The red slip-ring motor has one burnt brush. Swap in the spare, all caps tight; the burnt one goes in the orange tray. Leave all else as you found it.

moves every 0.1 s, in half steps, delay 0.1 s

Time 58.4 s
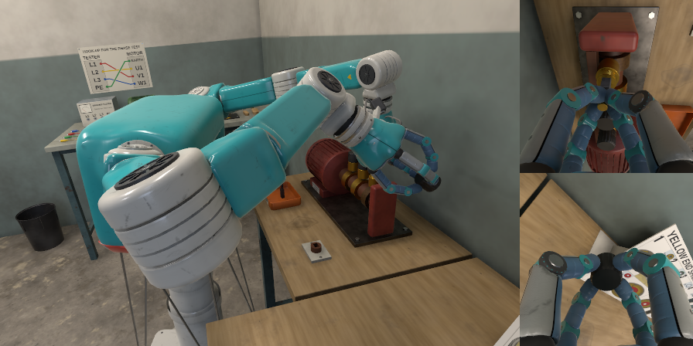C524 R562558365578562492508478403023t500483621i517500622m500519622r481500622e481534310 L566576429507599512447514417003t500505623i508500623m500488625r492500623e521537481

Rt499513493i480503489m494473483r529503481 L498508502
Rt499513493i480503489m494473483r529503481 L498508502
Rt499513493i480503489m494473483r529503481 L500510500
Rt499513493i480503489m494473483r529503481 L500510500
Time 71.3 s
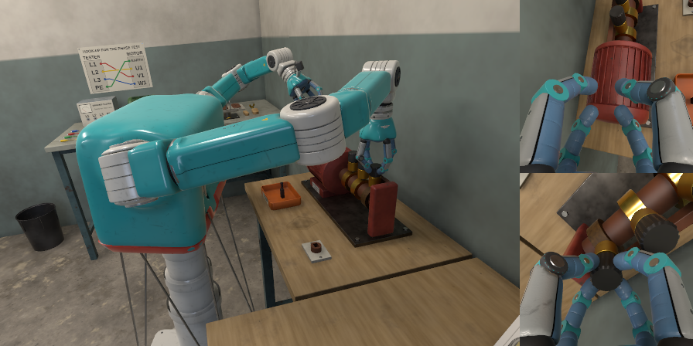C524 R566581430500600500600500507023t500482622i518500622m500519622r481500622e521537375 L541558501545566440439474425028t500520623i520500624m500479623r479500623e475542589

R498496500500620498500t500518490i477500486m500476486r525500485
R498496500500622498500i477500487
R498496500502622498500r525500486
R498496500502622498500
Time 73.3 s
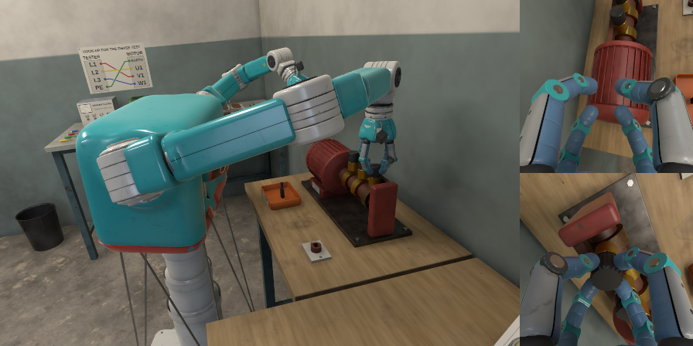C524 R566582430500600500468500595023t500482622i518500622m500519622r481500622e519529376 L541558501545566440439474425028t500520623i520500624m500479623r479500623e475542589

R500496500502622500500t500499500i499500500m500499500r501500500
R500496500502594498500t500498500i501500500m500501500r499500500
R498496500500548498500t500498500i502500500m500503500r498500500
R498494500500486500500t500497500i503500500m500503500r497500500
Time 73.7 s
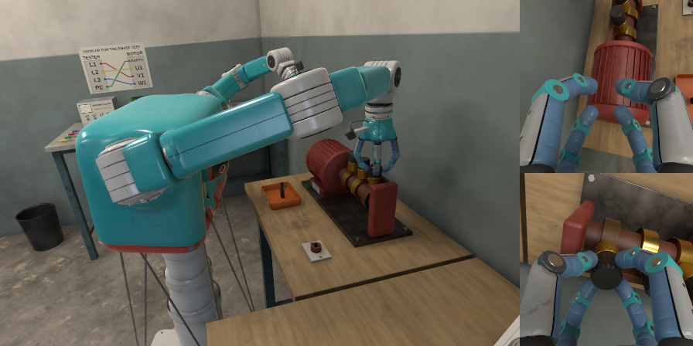C524 R566581430500600500533500595028t500479623i521500623m500521623r480500623e518527376 L541558501545566440439474425028t500520623i520500624m500479623r479500623e475542589

R498490500500428502500m500503500r497500500
R498490500498392502500i502500500
R498492502498380500500t500498500i502500500m500502500r497500500
R498494502498378500500t500498500i502500500m500502500
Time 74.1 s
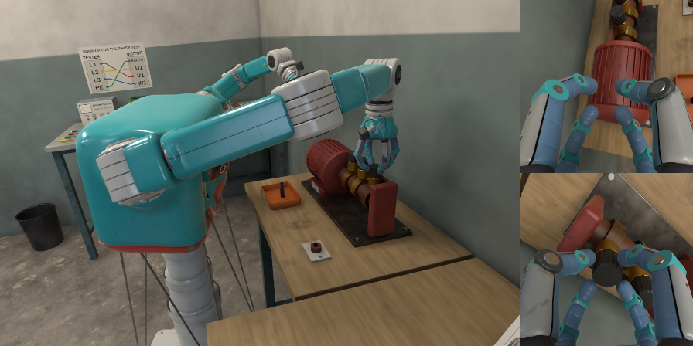C524 R566580431500600500466500594034t500477623i523500623m500524623r477500623e519529376 L541558501545566440439474425028t500520623i520500624m500479623r479500623e475542589

R498496500498380500500t500498500r498500500
R498498500498378502500i502500500
R498498500498380502500
R498498500500380502500
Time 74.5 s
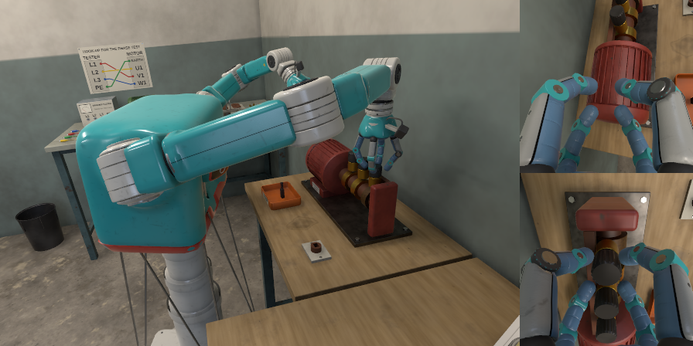C524 R566580430500600500405500532037t500475623i525500623m500525623r475500623e519531376 L541558501545566440439474425028t500520623i520500624m500479623r479500623e475542589

R498496502500378500500
R498496502498378500500
R498498502498378500500
R500498500498380500500
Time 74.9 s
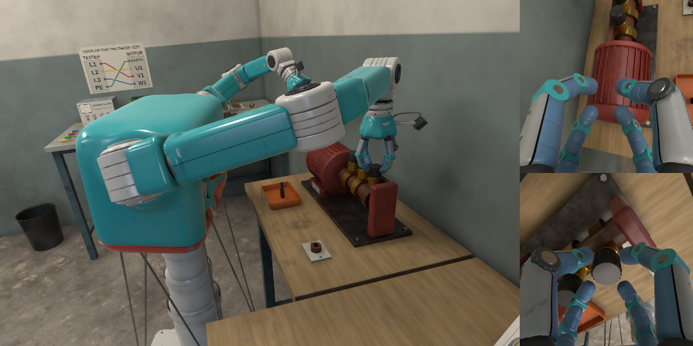C524 R566580430500600500422500438037t500475623i526500623m500525623r475500623e520533376 L541558501545566440439474425028t500520623i520500624m500479623r479500623e475542589

R498498500500380500500
R498496500500380502500
R498496500498378502500
R498498502498378500500
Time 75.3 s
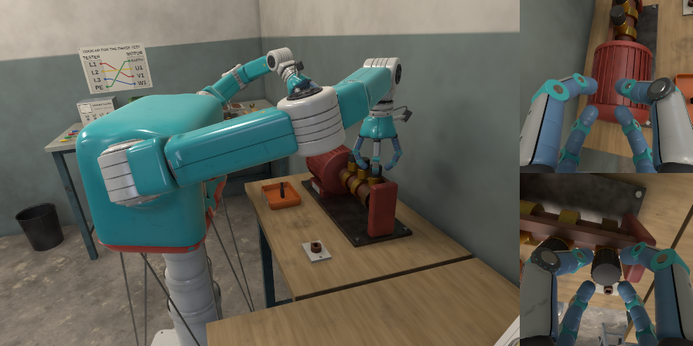C524 R566580430500600500488500401037t500475623i526500623m500525623r475500623e520534376 L541558501545566440439474425028t500520623i520500624m500479623r479500623e475542589

R498498500500378500500
R498498498500380500500
R500496500498380500500
R498496502498380500500
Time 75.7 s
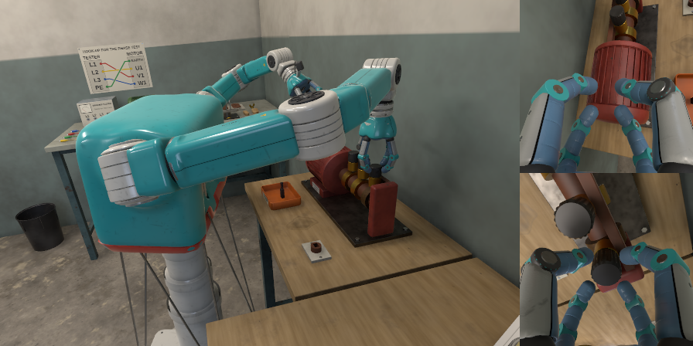C524 R566580430500600500570500429037t500475623i526500623m500525623r475500623e520536375 L541558501545566440439474425028t500520623i520500624m500479623r479500623e475542589

R498496502498380502500
R498498498498378502500
R498500500498378500500
R498502500500378500500t500505500i496500500m500496500r505500500
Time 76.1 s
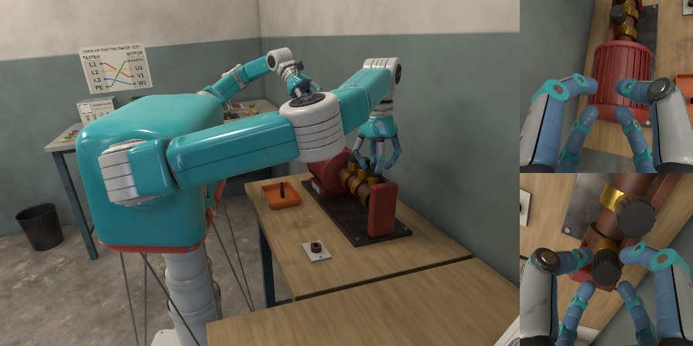C524 R566580430500600500600500510037t500475623i526500623m500525623r475500623e521537375 L541558501545566440439474425028t500520623i520500624m500479623r479500623e475542589

R498506500500380502500
R500506500498406500500t500505500m500496500r505500500
R500500502498452500500t500505500i496500500m500496500r505500500
Rt500500501i496500500m500496500r504500500
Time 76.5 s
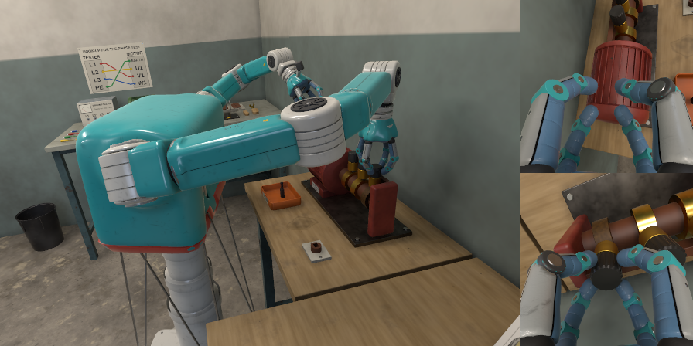C524 R566581430500600500573500568028t500480623i522500623m500521623r479500623e521538375 L541558501545566440439474425028t500520623i520500624m500479623r479500623e475542589

Rt500499500i496500501m500496501r501500500
Rt500507497i493500497m500492497r510500496
R498498500t500520489i477500487m500476486r526500485
R498498500500508500500t500521489i476500485m500475484r528500483
R498496500502550498500t500518491i479500488m500478487r524500486
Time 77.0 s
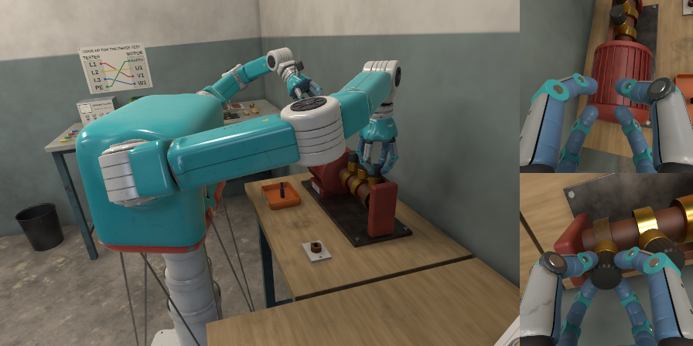C524 R566582430500600500574500567023t500481623i518500622m500518623r482500623e521538375 L541558501545566440439474425028t500520623i520500624m500479623r479500623e475542589

R498496500502594498500t500517492i480500489m500479488r523500487
R498496500502616500500m500480488
R498496502500620500500t500516492r522500488
R498496502500622498500i481500490m500480489
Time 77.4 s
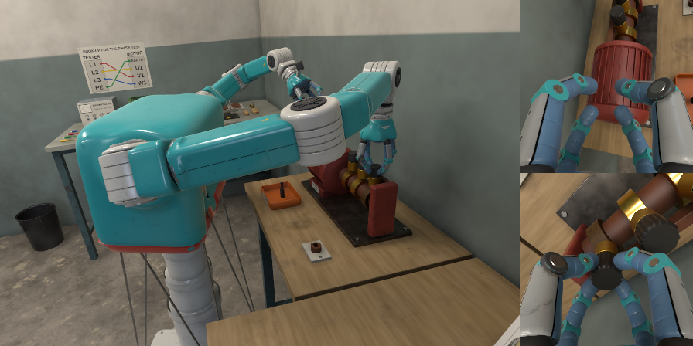C524 R566582430500600500600500507023t500481623i518500622m500518623r481500623e521537375 L541558501545566440439474425028t500520623i520500624m500479623r479500623e475542589

R498496500502622498500t500515492i482500490m500481489r521500488
R498496500502620498500t500516492i481499490m500480489r522499488
R498496502502620498500t500515493i482499491m500481490r521499489
R498496502502622498500
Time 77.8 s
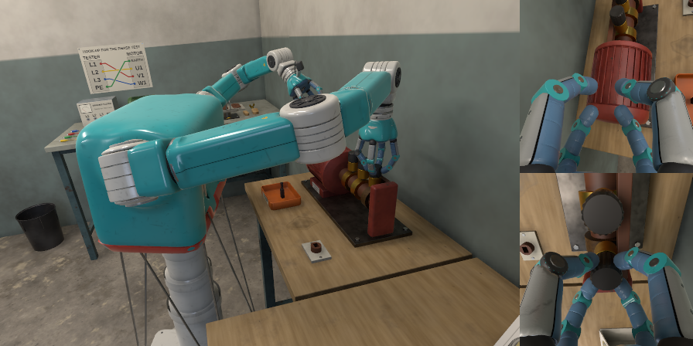C524 R566582430500600500568500427024t500482623i519500622m500519622r482500623e520536375 L541558501545566440439474425028t500520623i520500624m500479623r479500623e475542589

R498496500502622498500
R498496500500622500500
R498496502500622500500t500514493i482499491m500482490r520499490
R498496502500620498500
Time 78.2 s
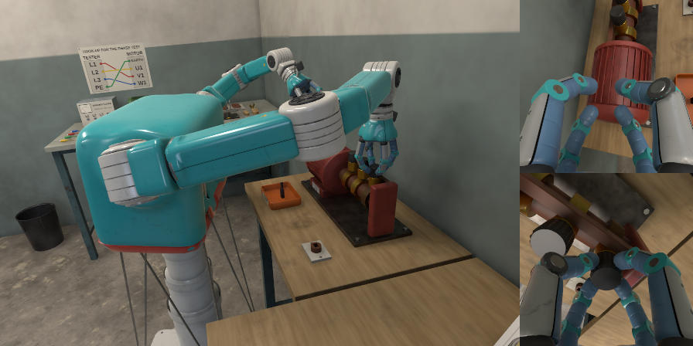C524 R566582430500600500485500401024t500481623i519500622m500519623r482500623e520535375 L541558501545566440439474425028t500520623i520500624m500479623r479500623e475542589

R498496500502620498500
R500496500502622498500
R500496500500622498500
R498496500500622500500e495482503
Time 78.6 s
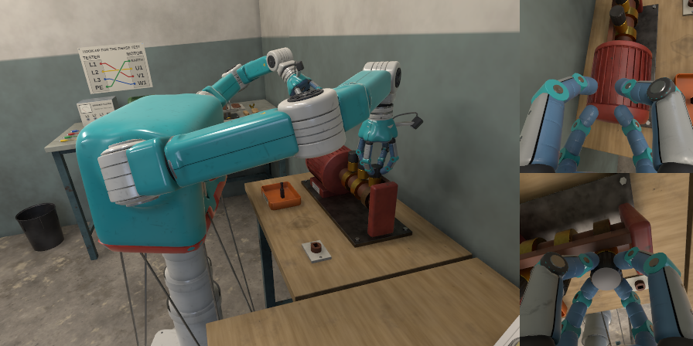C524 R566582430500600500414500449024t500481623i519500622m500519622r481500623e520534375 L541558501545566440439474425028t500520623i520500624m500479623r479500623e475542589

R498496500502620500500t500516492i480499489m500480489r522499488
R500496500502620498500t500514493i483499491m500482491r519499490
R498496500500622498500i483499491r519499490
R498496500500622500500i483499491r519499490
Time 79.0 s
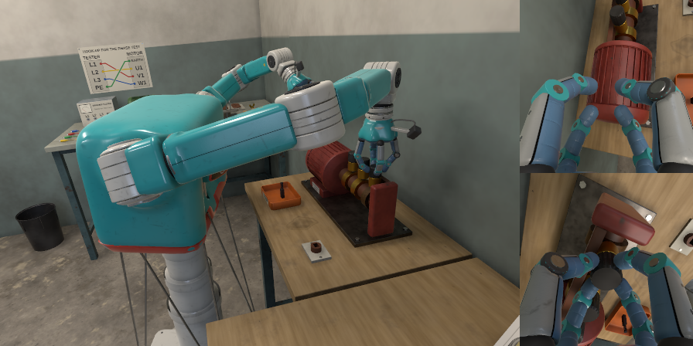C524 R566582430500600500406500535024t500481623i519500622m500519622r481500623e519531375 L541558501545566440439474425028t500520623i520500624m500479623r479500623e475542589

R500496500502620500500i483499491r519499490
R498496500502622498500i483499491r519499490
R498496500500622498500t500511495i486499493m500486493r515499493
R500496500502622500500t500504498i495500498m500495498r505500498
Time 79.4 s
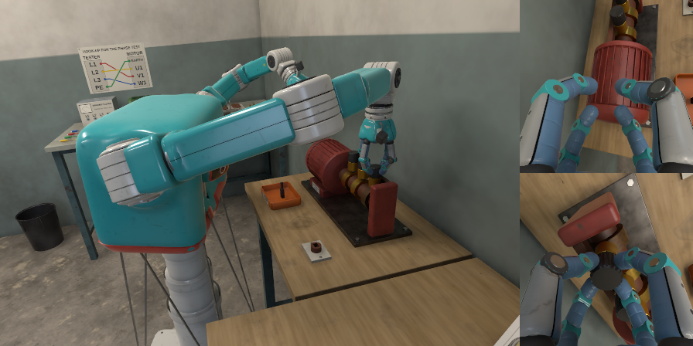C524 R566582430500600500479500598024t500481623i519500622m500519622r481500623e519529376 L541558501545566440439474425028t500520623i520500624m500479623r479500623e475542589

R498496500502614500500t500499500i501500500m500501500r499500500
R498496500500572500500t500498500i502500500m500502500r498500500
R498496500500518500500t500497500i503500500m500503500r497500500
R498492500500456500500t500496500i504500500m500504500r496500500
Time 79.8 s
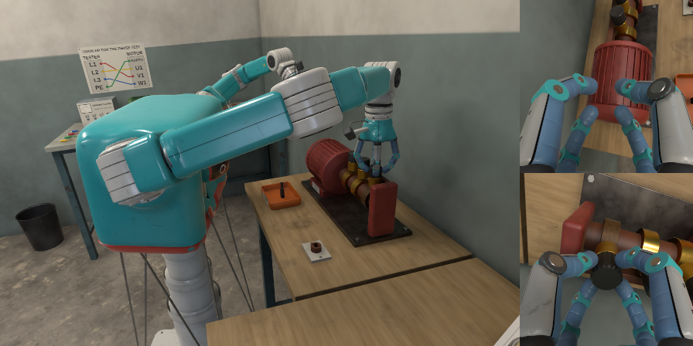C524 R566582431500600500531500595029t500479623i521500623m500521623r479500623e518527376 L541558501545566440439474425028t500520623i520500624m500479623r479500623e475542589

R498490500500406500500t500496500i504500500m500504500r495500500
R498490500498384500500
R500492500498382500500m500502500r498500500
R498496502498380502500
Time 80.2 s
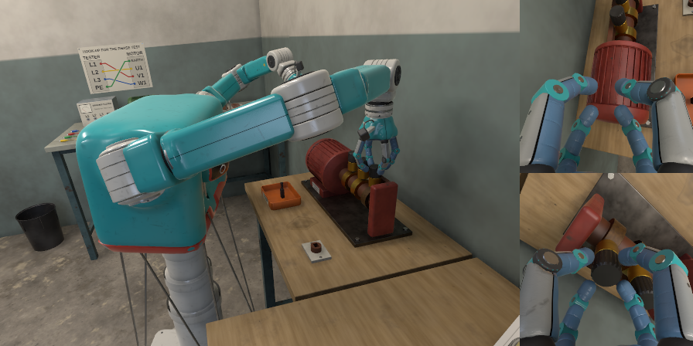C524 R566580430500600500456500590037t500475623i525500623m500525623r475500623e519529376 L541558501545566440439474425028t500520623i520500624m500479623r479500623e475542589

R498498500498380502500
R498498500498380500500
R498496500500380500500
R498498500498380502500
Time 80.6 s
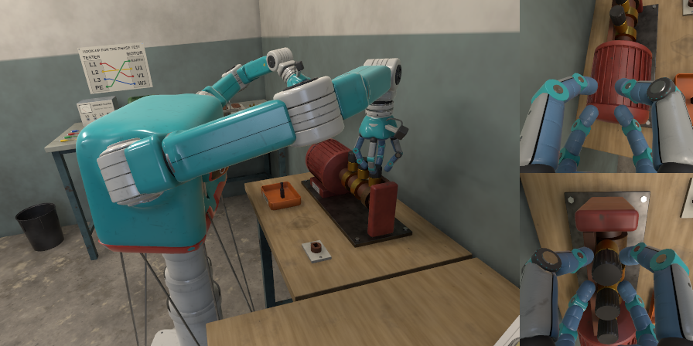C524 R566580430500600500406500534037t500475623i525500623m500525623r474500623e519531375 L541558501545566440439474425028t500520623i520500624m500479623r479500623e475542589

R498498502498380500500
R498498502498380500500
R498496500500382500500
R498496500500380502500
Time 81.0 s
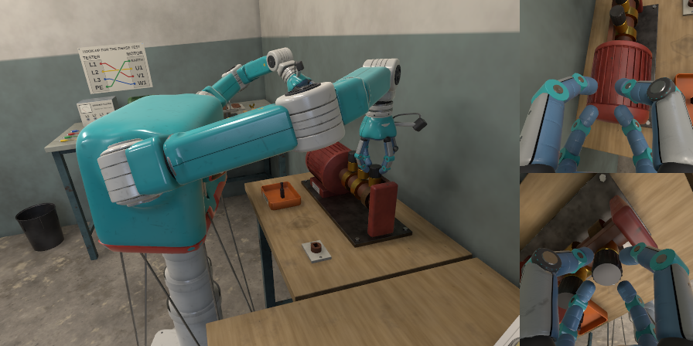C524 R566580430500600500420500440037t500475623i525500623m500525623r474500623e520533375 L541558501545566440439474425028t500520623i520500624m500479623r479500623e475542589

R498498500498380502500
R498498502498380500500
R498496502498380500500
R498496500500380500500
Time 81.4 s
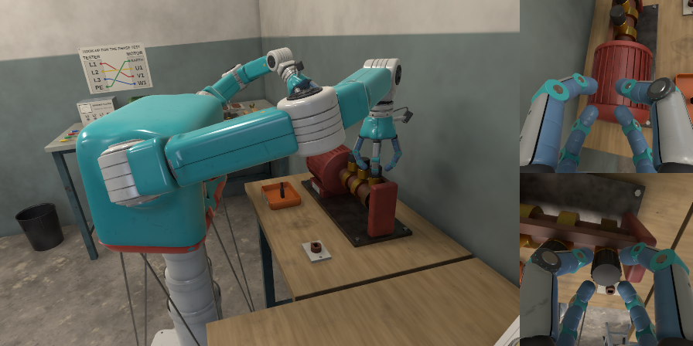C524 R566580431500600500485500401037t500475623i525500623m500525623r474500623e520534376 L541558501545566440439474425028t500520623i520500624m500479623r479500623e475542589

R498498500500380500500
R500498498498380500500
R500496500498380502500
R498496502498380502500
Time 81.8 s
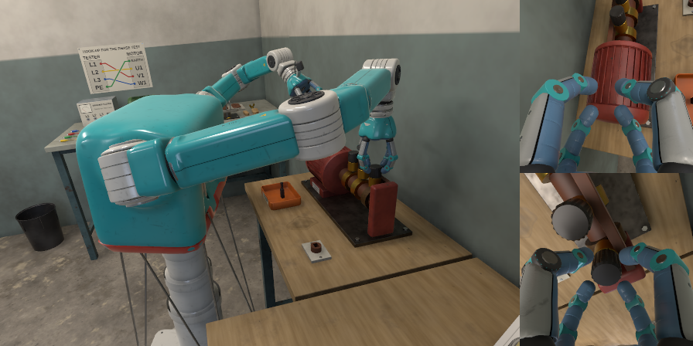C524 R566580430500600500575500434037t500475623i525500623m500525623r474500623e520536375 L541558501545566440439474425028t500520623i520500624m500479623r479500623e475542589

R498498500498380500500
R498498500500380500500
R498500500500382502500t500505500i497500501m500496501r505500500
R498504500498382502500t500506500i496500501
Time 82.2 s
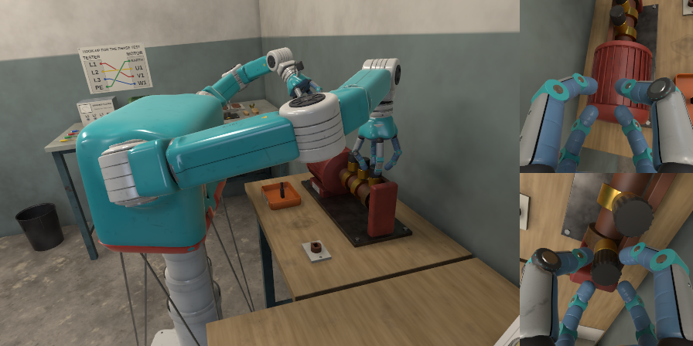C524 R566580430500600500600500505037t500475623i525500623m500525623r475500623e521537375 L541558501545566440439474425028t500520623i520500624m500479623r479500623e475542589

R498506500498388500500t500506500i495500500m500495500r506500500
R498504500500428500500t500505500i494500500m500494500r506500500
Rt500506498i492500497m500491497r508500497
Rt500515492i479500489m500478488r522500488
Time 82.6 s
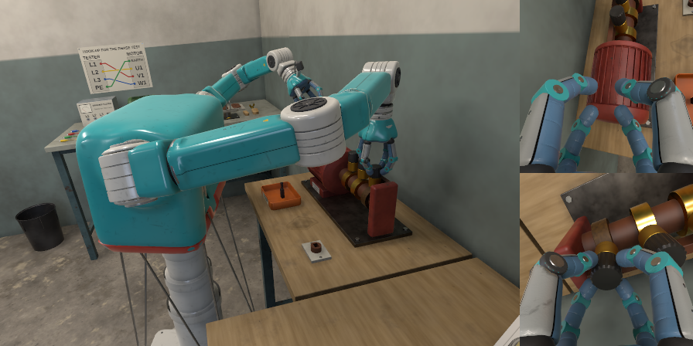C524 R566582430500600500577500564027t500481624i520500624m500521624r480500624e521538375 L541558501545566440439474425028t500520623i520500624m500479623r479500623e475542589

Rt500517490i477500486m500476485r524500485
R500496502500508500500t500512493i483500491m500482490r517500490
R498496502500542498500i484500492m500483492r516500492
R498494502500582498500t500514493i482500490m500481490r518500490
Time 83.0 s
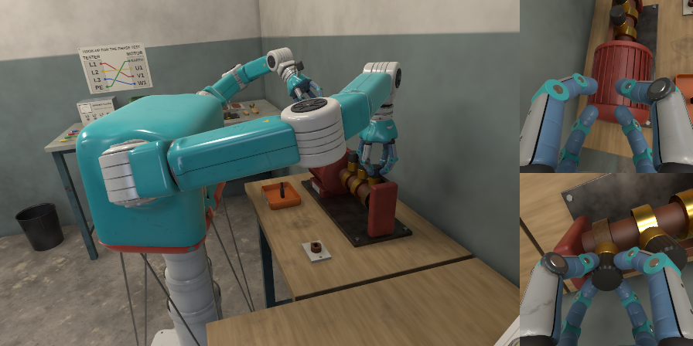C524 R566582430500600500585500553024t500482623i519500622m500519623r481500622e521538375 L541558501545566440439474425028t500520623i520500624m500479623r479500623e475542589

R498494502500600500500t500516492i479500489m500479488r522500488
R500496502502604500500t500516491i478500488m500477487r523500487
R500496500502606498500
R498494500500606498500t500517491i477500487m500476486r524500486
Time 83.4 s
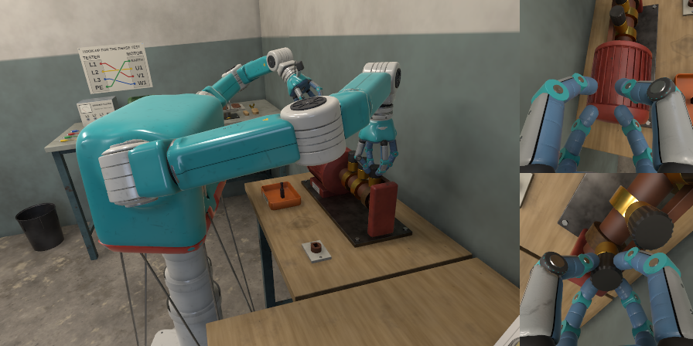C524 R566582430500600500600500490024t500482622i518500622m500519623r481500622e521538375 L541558501545566440439474425028t500520623i520500624m500479623r479500623e475542589

R498494500500606498500t500516491i478500488m500477487r523500487
R500496500502604498500
R498496500502604498500
R498494500502602500500
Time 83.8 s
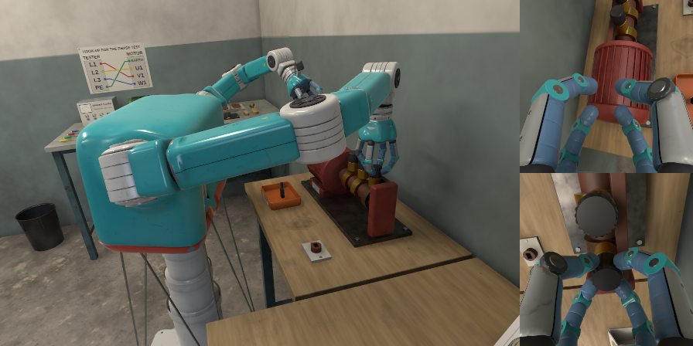C524 R566582430500600500557500418023t500482622i519500622m500519623r481500622e520537375 L541558501545566440439474425028t500520623i520500624m500479623r479500623e475542589

R498494500500590500500
R498496500500578498500
R498496500500572498500
R498494500502568500500
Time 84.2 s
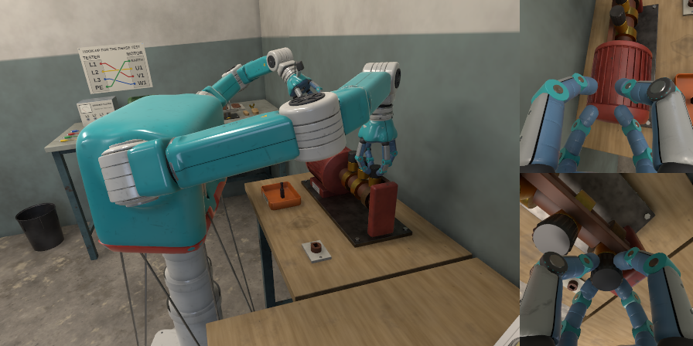C524 R566582430500600500506500400024t500482622i519500622m500519623r481500622e520536375 L541558501545566440439474425028t500520623i520500624m500479623r479500623e475542589

R498496500502568500500t500519489i475499484m500474484r526499484
R498496500500568498500t500521487i472499481m500470480r529499481
R498494500500570498500t500523486i469499479m500468478r532499478
R498494500500566500500i469499478
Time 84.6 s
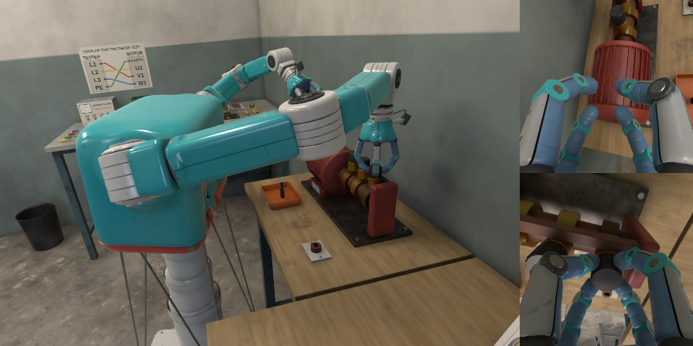C524 R566582430500600500457500409023t500482622i518500622m500519622r482500622e520535375 L541558501545566440439474425028t500520623i520500624m500479623r479500623e475542589

R498496500500500500500t500523485i469499478m500468477r532499478
Ri469499478r532499478
hold
hold
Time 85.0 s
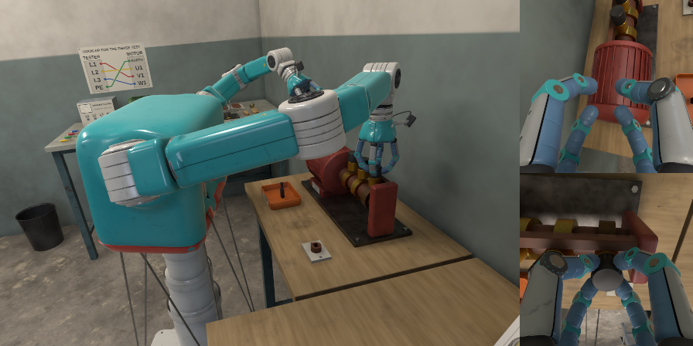C524 R566582430500600500452500412023t500482622i518500622m500519622r482500622e520535375 L541558501545566440439474425028t500520623i520500624m500479623r479500623e475542589

R498496500
Rt500522487i470499480m500469479r530499480
Rt500511495i484500492m500483492r516500492
Rt500499500i500500501m500499500r501500500
Rt500498500i501500500m500501500r499500500
Rt500498500i502500500m500502500r498500500
Rt500498499i503500499m500503499r497500499
hold
Rr498500500
Rt500498500i502500500m500502500
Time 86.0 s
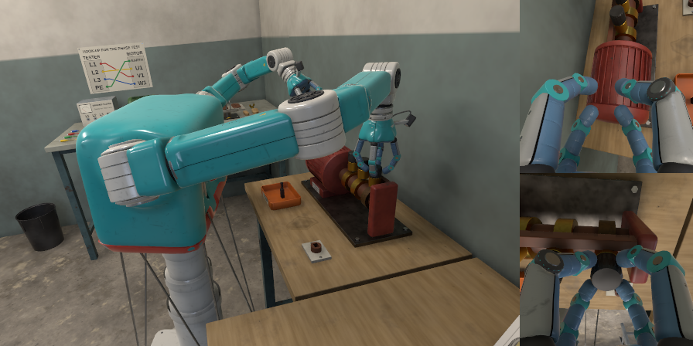C524 R566582430500600500452500412032t500478622i523500622m500523622r477500622e520535375 L541558501545566440439474425028t500520623i520500624m500479623r479500623e475542589

R498494500t500498501i502500501m500502501r498500501
R498488500t500498501
R496474497500500498500t500498501
R493462495503500496500i501500500m500501500r498500500
R484454479507500493500t500493500i507500500m500507500r492500500
